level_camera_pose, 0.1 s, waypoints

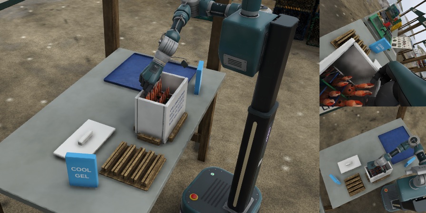R -21 849 1297, -28 95 12, -40 0 -92, 16, tips 16 26 124, 16 68 125, 7 45 63, -10 43 56, -22 42 51. Base. Camera 1063, 2 58 81, 100 -4 0
R495712574472595512460500408016t500500500i500500500m500500500r500500500l500500500 B500500500

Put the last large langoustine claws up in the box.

R495716574472595512460500409001t501511498i500490498r500499500l501500500 B501499500
